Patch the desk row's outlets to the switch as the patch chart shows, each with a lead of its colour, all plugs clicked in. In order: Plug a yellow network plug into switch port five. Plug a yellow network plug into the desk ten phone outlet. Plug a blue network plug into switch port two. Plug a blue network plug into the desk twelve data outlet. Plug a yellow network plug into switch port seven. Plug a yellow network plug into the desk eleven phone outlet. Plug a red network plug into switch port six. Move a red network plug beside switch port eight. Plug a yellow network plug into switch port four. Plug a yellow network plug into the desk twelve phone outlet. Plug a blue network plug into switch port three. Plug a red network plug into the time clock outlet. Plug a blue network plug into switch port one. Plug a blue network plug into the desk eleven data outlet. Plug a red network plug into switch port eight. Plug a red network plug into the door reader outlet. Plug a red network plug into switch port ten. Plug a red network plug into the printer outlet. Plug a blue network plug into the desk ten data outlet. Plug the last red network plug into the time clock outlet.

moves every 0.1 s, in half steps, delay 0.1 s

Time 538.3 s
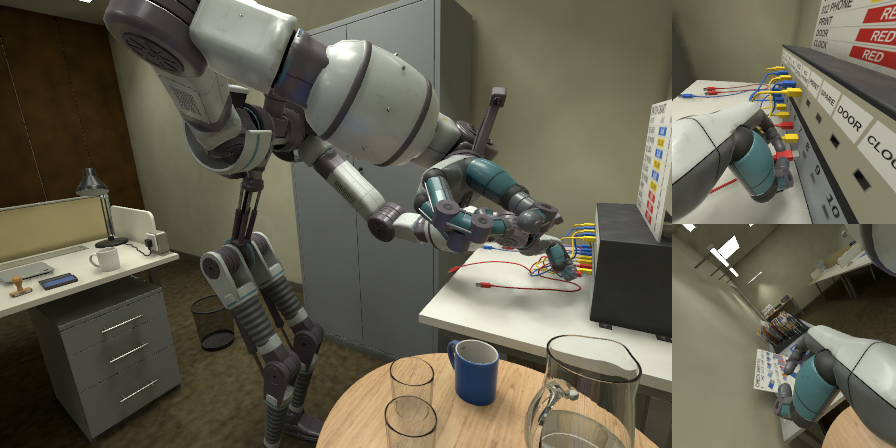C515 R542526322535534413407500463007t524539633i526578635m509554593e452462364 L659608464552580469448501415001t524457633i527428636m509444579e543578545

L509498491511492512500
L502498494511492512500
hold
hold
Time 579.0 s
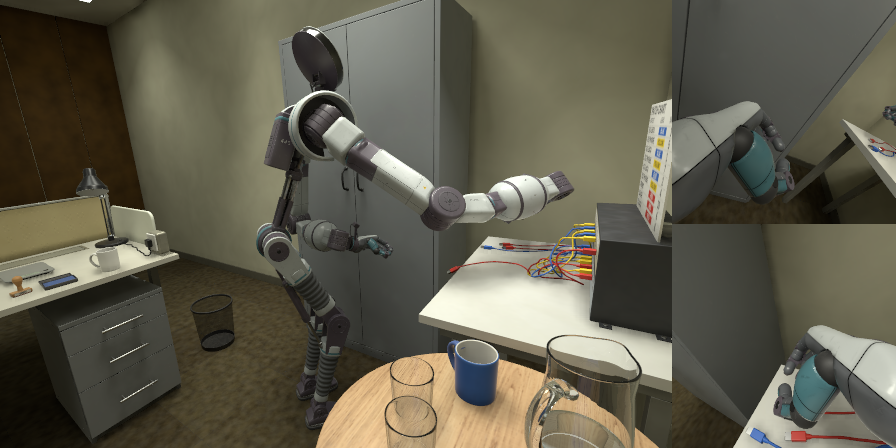C515 R666597580444578527544500590007t524539633i526578635m509554593e581562510 L552627592582550472468500405005t524460633i526423635m508446593e442605679

R519572491496498502500
R520566492494498501500
R517560493
R513550492496500499500
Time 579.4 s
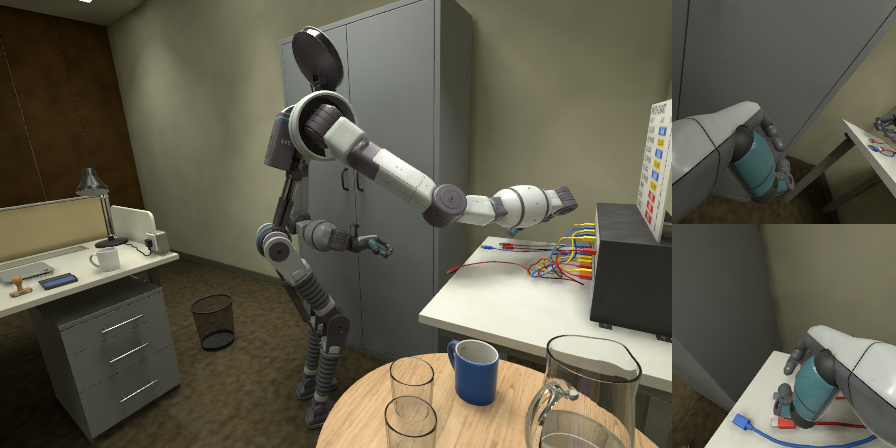C515 R670612578442577525543503590007t524539633i526578635m509554593e585560517 L552627592582550472468500405005t524460633i526423635m508446593e442605679

R509536494
R507524497497500498500
R504512498
hold
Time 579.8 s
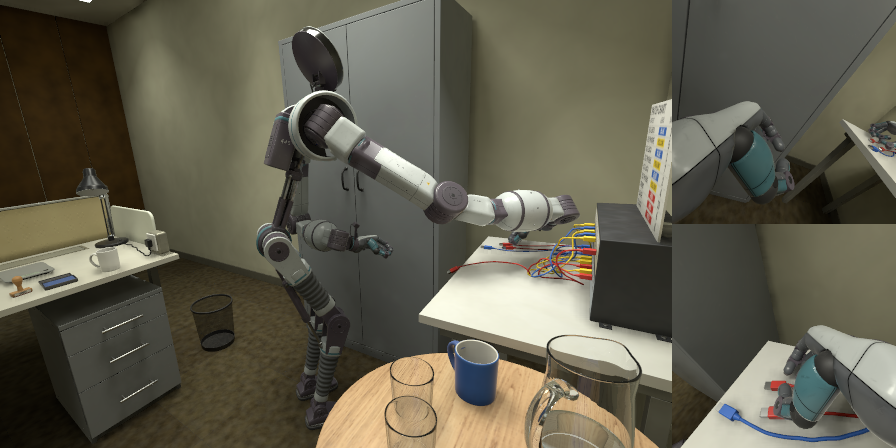C515 R671618578442578524543505590007t524539633i526578635m509554593e586559520 L552627592582550472468500405005t524460633i526423635m508446593e442605679

hold
hold
R493502503495500504500
R488506504490502508500
